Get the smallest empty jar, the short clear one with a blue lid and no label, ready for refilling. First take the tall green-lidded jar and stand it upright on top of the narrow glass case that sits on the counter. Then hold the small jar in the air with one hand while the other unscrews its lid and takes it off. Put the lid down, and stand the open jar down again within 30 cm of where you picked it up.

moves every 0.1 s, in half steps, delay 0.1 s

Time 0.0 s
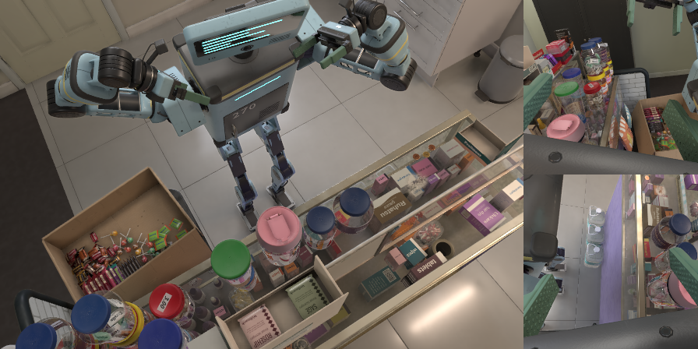C562 R438705414565573520563463432110e345714421 L510704436423508437445540573110e587768478

hold
R492510487503506497500
R480526466504516493500
R471540446508522490500
R466548436511526487500
R469550433511530485500
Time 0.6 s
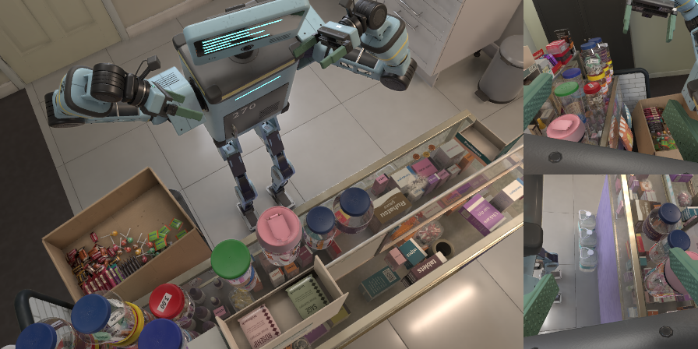C562 R434712406572568515552462423110e340722418 L510704436423508437445540573110e587768478

R474550432511530487500
R478548432511530487500
R483548431511530487500
R489548431511530487500
R495546431511530487500
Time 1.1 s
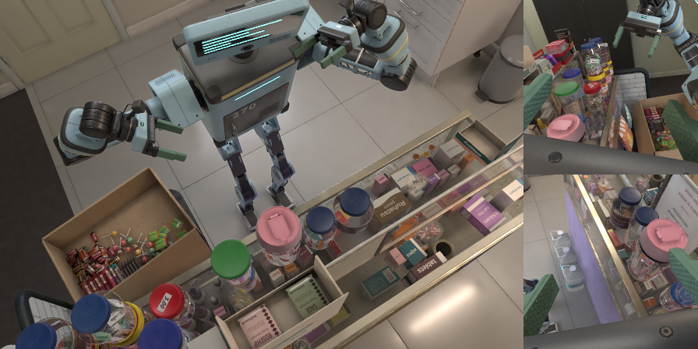C562 R427725387583556499522466408110e335751405 L510704436423508437445540573110e587768478

R500546430511530487500
R502546429509530486500
R506544430508530488500
R511544430510530489500
R515542429511530487500
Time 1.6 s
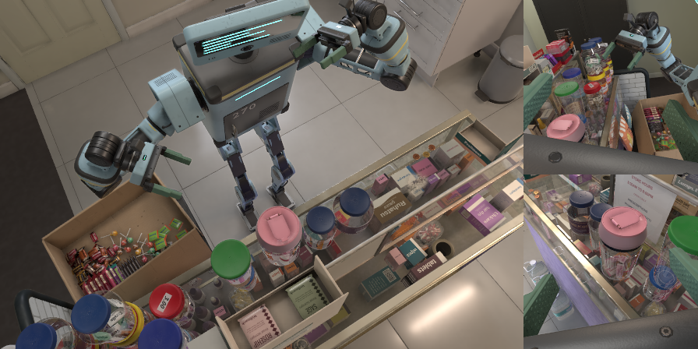C562 R428737367587545480491475404110e346780392 L510704436423508437445540573110e587768478

R519540428511532485500
R525540430511532487500
R530540430511530487500
R534540429509530486500
R538540428509530484500
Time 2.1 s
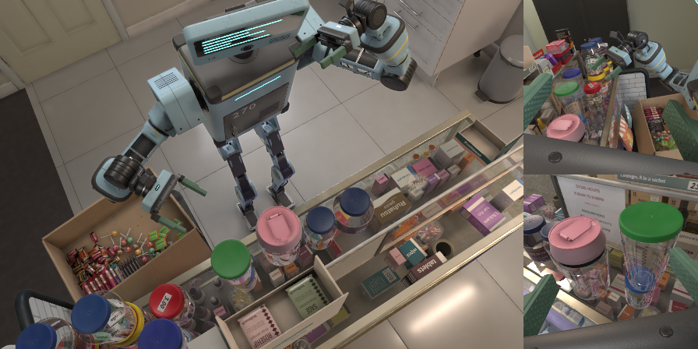C562 R434749347584537459461488409110e350791393 L510704436423508437445540573110e587768478

R539536433511528487500
R538530441508524488500
R528520461505518491500
R512510483
hold
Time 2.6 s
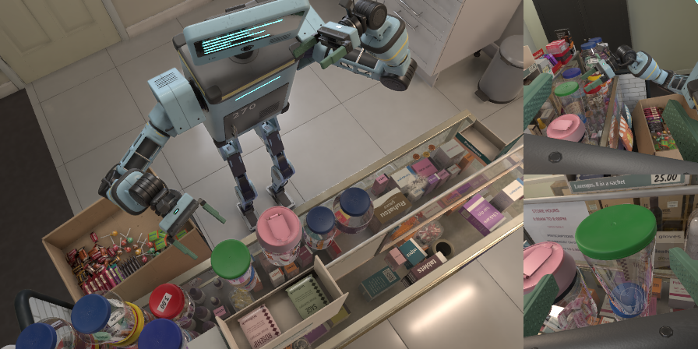C562 R443757332577531445442500419110e354794391 L510704436423508437445540573110e587768478

hold
R501502498
R511516487
R521530473500502500500
R535536463
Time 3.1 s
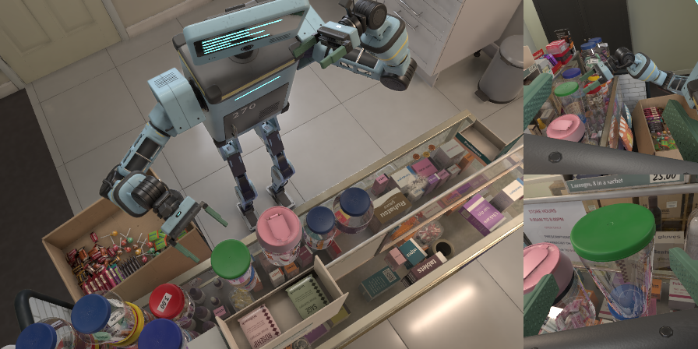C562 R445759330577531445442500419110e355795391 L510704436423508437445540573110e587768478

R545534460500502500500
R548526463
R545520466
R536514474
R525510483
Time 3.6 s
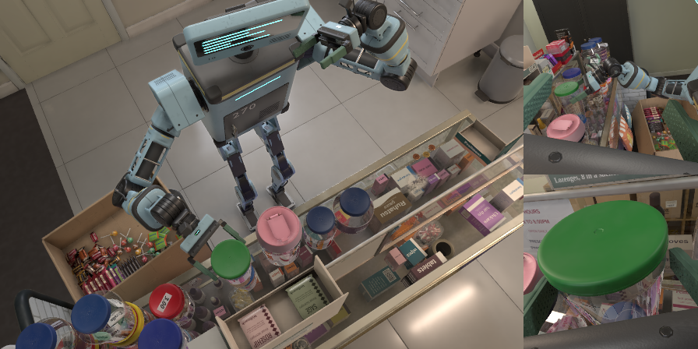C562 R456766320576532444441500420110e364798385 L510704436423508437445540573110e587768478

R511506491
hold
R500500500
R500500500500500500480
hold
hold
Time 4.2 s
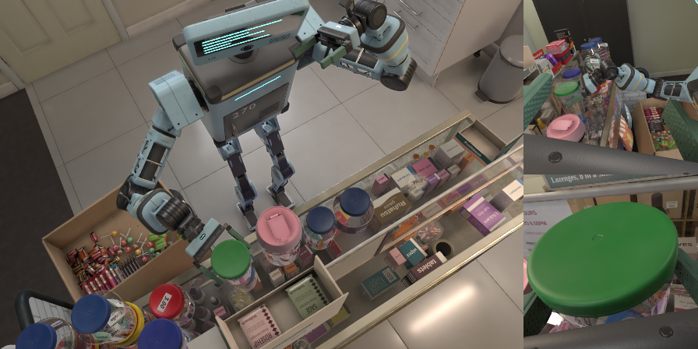C562 R459767319576531443440500420106e368799384 L510704436423508437445540573110e587768478

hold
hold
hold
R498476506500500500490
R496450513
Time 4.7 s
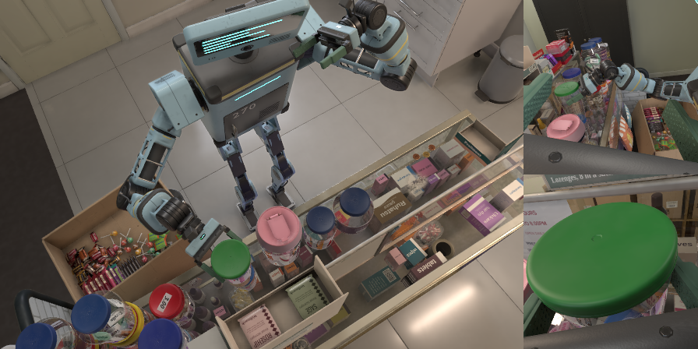C562 R459766319576531444440500420096e368799383 L510704436423508437445540573110e587768478

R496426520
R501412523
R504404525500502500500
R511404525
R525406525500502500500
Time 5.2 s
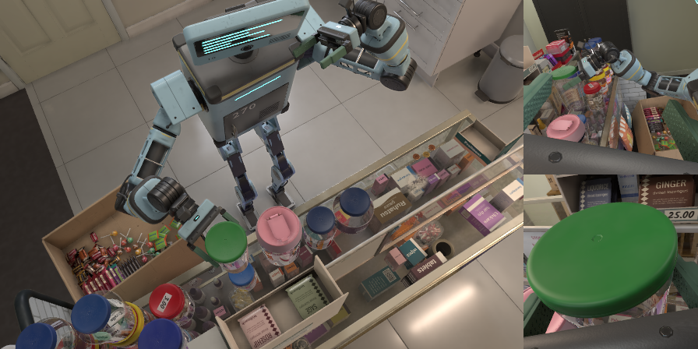C562 R459745324576531443440500420099e372789377 L510704436423508437445540573110e587768478

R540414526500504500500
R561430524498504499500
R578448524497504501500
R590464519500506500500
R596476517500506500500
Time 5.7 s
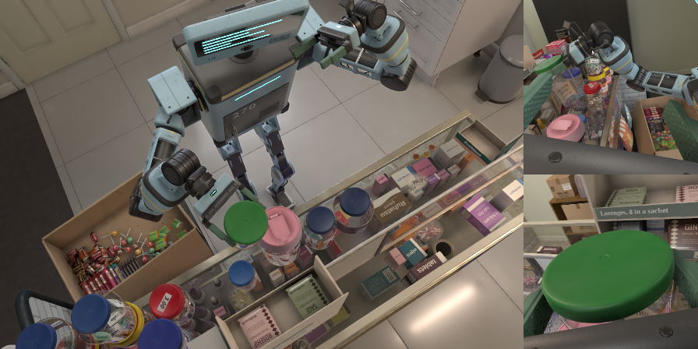C562 R474726331573532440437500422100e390774368 L510704436423508437445540573110e587768478

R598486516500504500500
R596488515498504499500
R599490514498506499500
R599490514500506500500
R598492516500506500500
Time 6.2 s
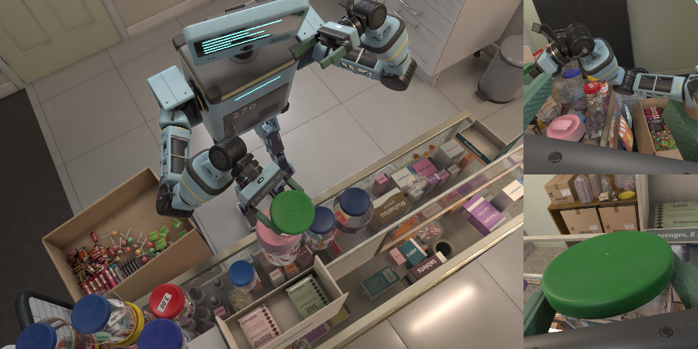C562 R502722335570532436433500426095e413766366 L509704436423508437445540573110e587768478

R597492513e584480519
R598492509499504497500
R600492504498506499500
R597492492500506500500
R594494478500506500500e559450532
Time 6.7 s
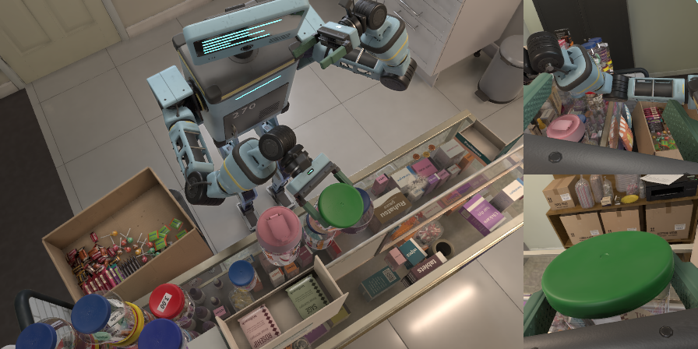C562 R529720337567532433429499429095e437759372 L510704436423508437445540573110e587768478

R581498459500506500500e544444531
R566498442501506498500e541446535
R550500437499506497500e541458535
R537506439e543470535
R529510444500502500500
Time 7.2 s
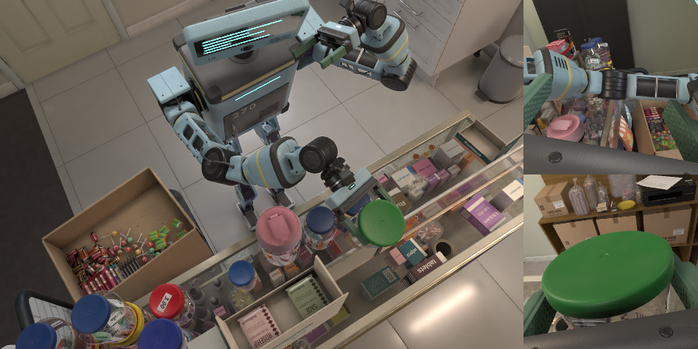C562 R549720324563532429425499434095e451745382 L510704436423508437445540573110e587768478

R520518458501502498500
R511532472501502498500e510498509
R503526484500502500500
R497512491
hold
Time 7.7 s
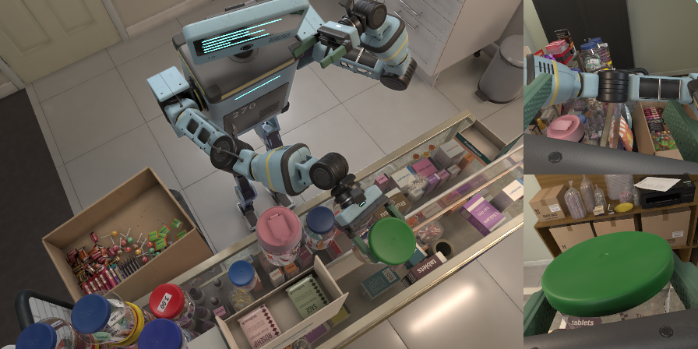C562 R553723317562531428424500435095e458741388 L509704436423508437445541573110e587768478

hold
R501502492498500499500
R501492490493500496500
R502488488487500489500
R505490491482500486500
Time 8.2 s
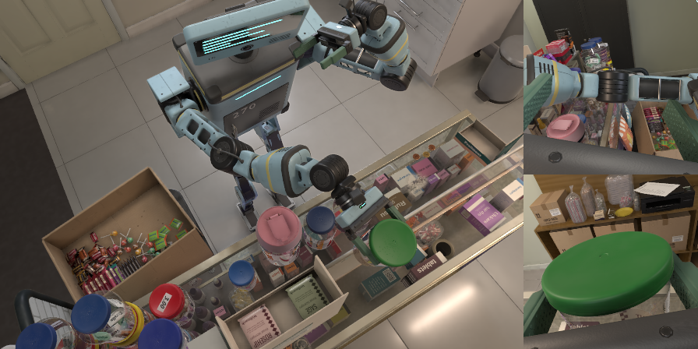C562 R553722315563524426424500435095e457742386 L510704436423508437445540573110e587768478

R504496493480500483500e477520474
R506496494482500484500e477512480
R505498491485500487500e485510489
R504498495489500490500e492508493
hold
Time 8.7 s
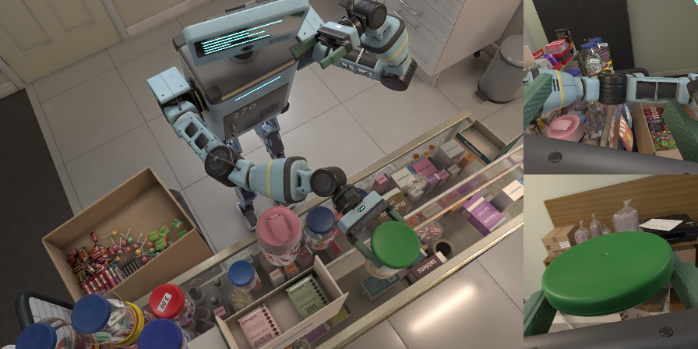C562 R555721313565504424424500435095e452746382 L510704436423508437445540573110e587768478

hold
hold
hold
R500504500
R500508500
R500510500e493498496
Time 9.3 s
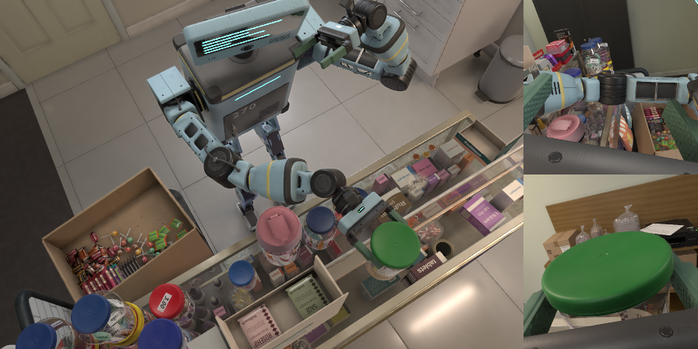C562 R555721313565504424424500435095e452747382 L510704436423508437445540573110e587768478

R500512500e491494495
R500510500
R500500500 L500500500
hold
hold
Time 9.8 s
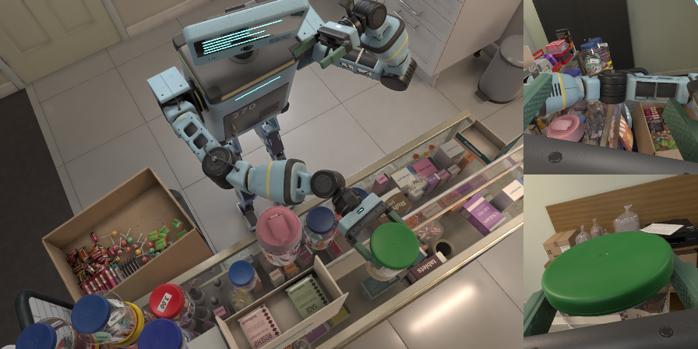C562 R555723313565504424424500435095e451746381 L510704436423508437445540573110e587768477

hold
hold
hold
R501500498500500500515
hold
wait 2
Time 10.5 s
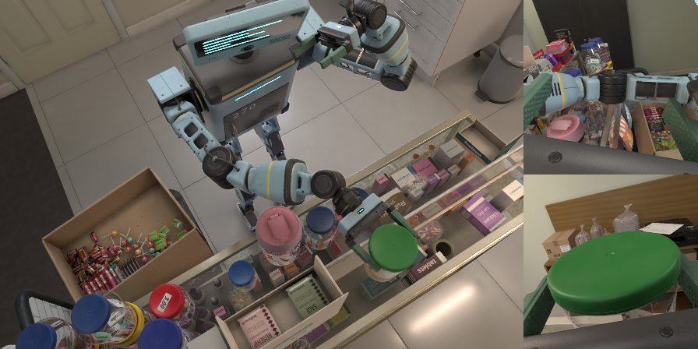C562 R555723313565504424424500435110e451746381 L510704436423508437445540573110e587768477

hold
hold
R493504502
R484506503
R476504515501500503500
R468500532505500504500
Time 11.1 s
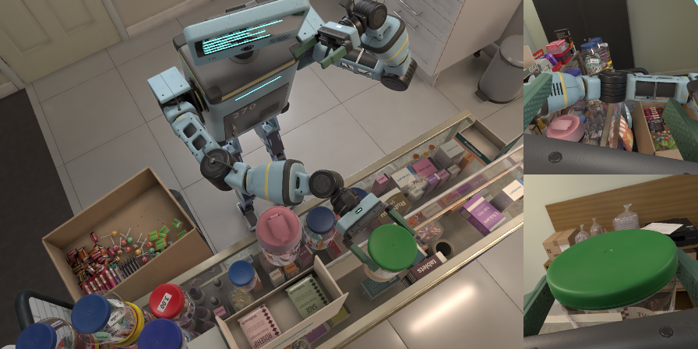C562 R553723314565504424424500435110e449747379 L510704436423508437445540573110e587768477

R456500551508500507500
R445502564511500510500
R440500567511500510500
R446500560510500509500
R469502536506500506500
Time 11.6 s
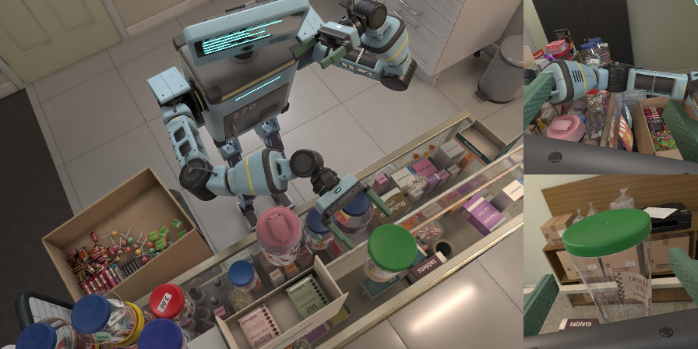C562 R541723328564513425424500435110e434746372 L510704436423508437445540573110e587768477

hold
R502500501
hold
hold
hold
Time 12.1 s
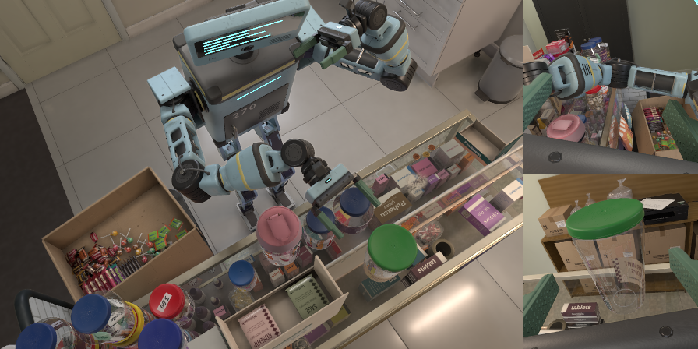C562 R537724332564517425424499435110e431746371 L510704436423508437445540573110e587768477

R500500500
R494504500502498501500
R482506504506496502500
R465510510509494503500
R451512513511492504500
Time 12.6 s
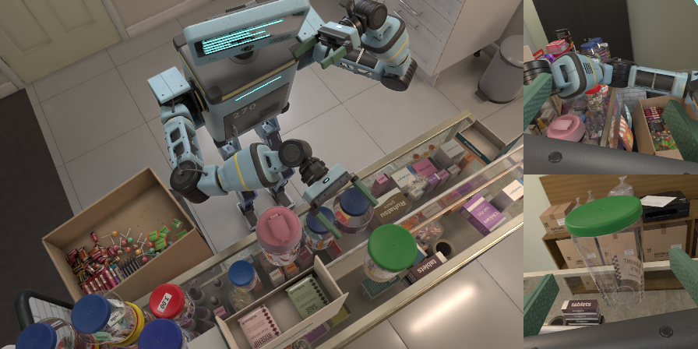C562 R534724333565520427425500433110e427746370 L510704436423508437445540573110e587768477

R441516519513488504500
R432518528515486507500
R422522539515484511500
R412524549513484513500
R408528556510482514500
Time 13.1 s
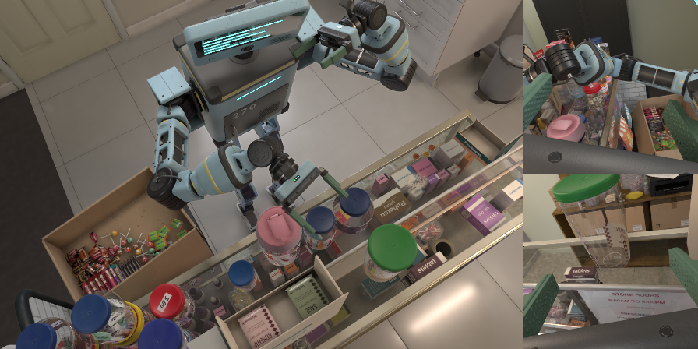C562 R518729340571531437433504426110e412749367 L510704436423508437445540573110e587768477

R406534562510482516500
R407536564507482517500
R411538565504482518500
R418538563504484518500
R429536556503486518500
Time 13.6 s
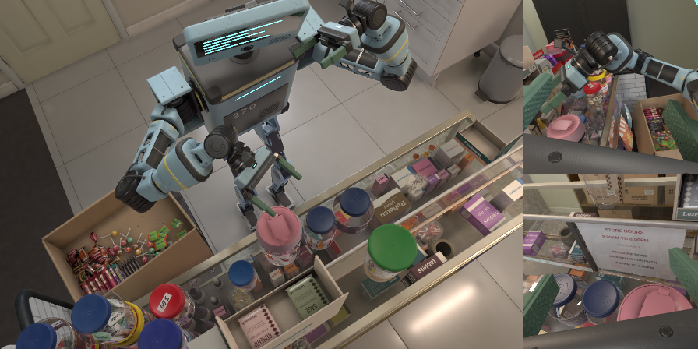C562 R492738357575546452445501416110e387753368 L510704436423508437445540573110e587768477

R443532546501490515500
R459526535501492511500
R474518523501494509500
R488508511
hold
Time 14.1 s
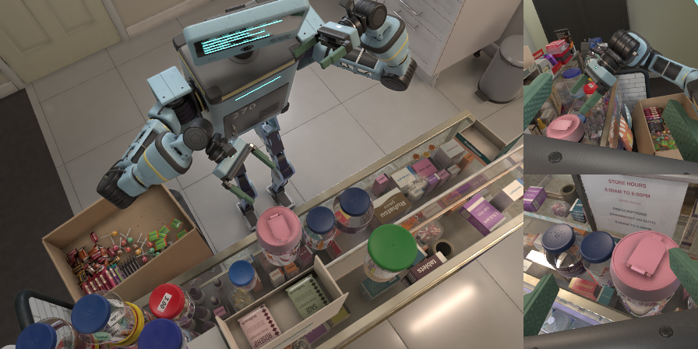C562 R478746368573555459453495412110e374754372 L510704436423508437445540573110e587768477

hold
hold
R500500500
Re510512495
Re525530487
Re535542484
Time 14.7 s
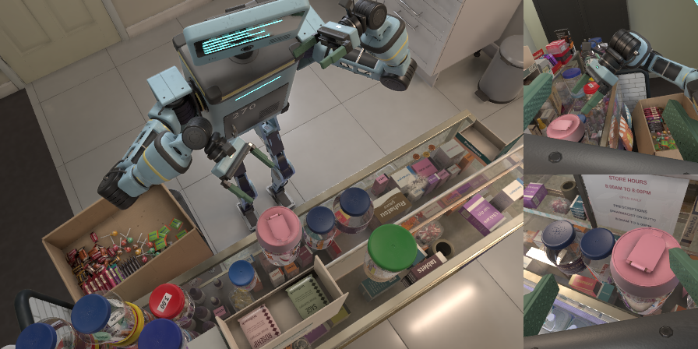C562 R478746369573555459454495411110e375755372 L510704436423508437445540573110e587768477

Re539542485
Re542542488
Re546542490
R502500501e549544491
Re556546491
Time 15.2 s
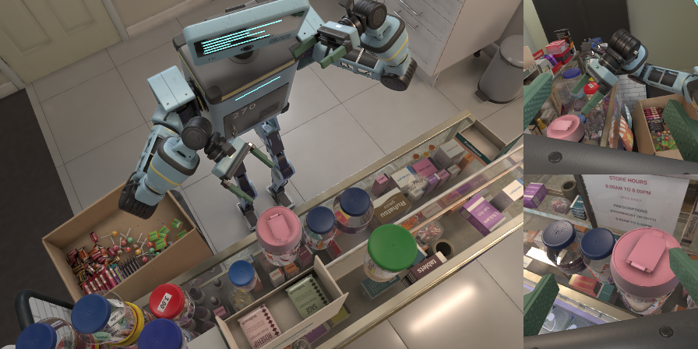C562 R478746368573555459454495412110e385767368 L510704436423508437445540573110e587768477

Re559544494
Re551538498
hold
hold
hold
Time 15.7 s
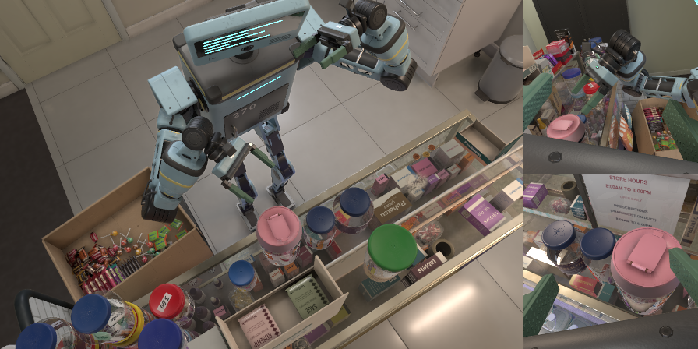C562 R478746368573555459454496412110e398777367 L510704436423508437445540573110e587768477

hold
R475518481499502497500e442510510
R450540460497504495500
R435552449497504491500e399564538
R435558447497504491500e401570550
R441560449497504491500e402562560
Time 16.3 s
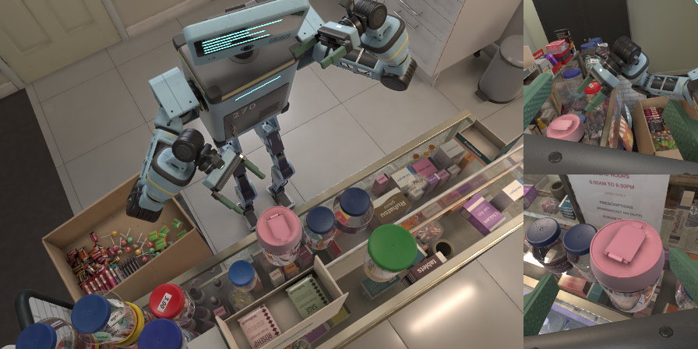C562 R469753361574552457451496413110e382784372 L509704436423508437445540573110e587768478

R446556453495506490500e411552565
R449558456494506492500e432558566
R451562456496506492500e459570567
R456566456497506491500e473576569
R458576455496506488500e481580576
